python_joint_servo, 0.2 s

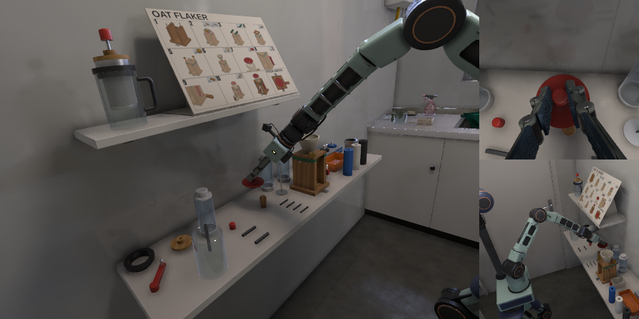R joints -36 45 -28 93 93 15 98, 729 219 129, 66 22 -72, 33 -94 1, 22. Torso joints 354. Base. Camera 136 790 480, 71 -62 -33, -68 -73 -11
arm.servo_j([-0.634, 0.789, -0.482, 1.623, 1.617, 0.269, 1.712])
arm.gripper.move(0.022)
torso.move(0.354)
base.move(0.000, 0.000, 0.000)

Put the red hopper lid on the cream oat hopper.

arm.servo_j([-0.707, 0.680, -0.577, 1.822, 1.991, 0.312, 1.312])
arm.gripper.move(0.016)
torso.move(0.355)
